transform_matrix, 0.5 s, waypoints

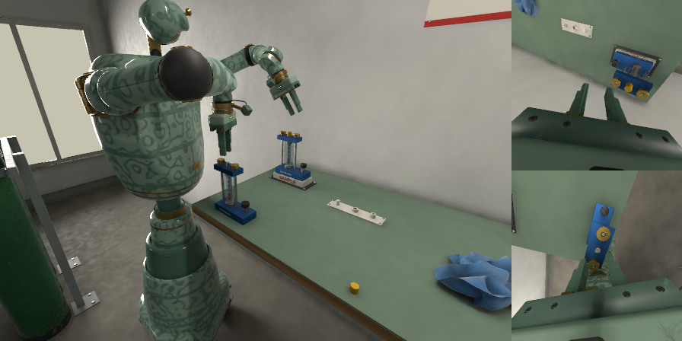R 294 -61 228, 0 -1 -100, -2 -100 1, 34. L 492 200 321, 48 -1 -88, -75 50 -42, 30. Base. Camera 574 -763 467, -23 89 -39, 97 24 -1
right matrix: 1.000 -0.015 -0.001 0.294 -0.015 -1.000 -0.006 -0.061 0.000 0.006 -1.000 0.228; gripper: 0.034
left matrix: -0.445 -0.754 0.483 0.492 -0.864 0.503 -0.013 0.200 -0.233 -0.423 -0.876 0.321; gripper: 0.030
base: 0.000 0.000 0.000

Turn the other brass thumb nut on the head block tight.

right matrix: 0.951 0.308 -0.005 0.271 0.308 -0.951 -0.006 -0.048 -0.006 0.004 -1.000 0.202; gripper: 0.036
left matrix: -0.446 -0.754 0.483 0.492 -0.864 0.503 -0.013 0.200 -0.233 -0.423 -0.876 0.321
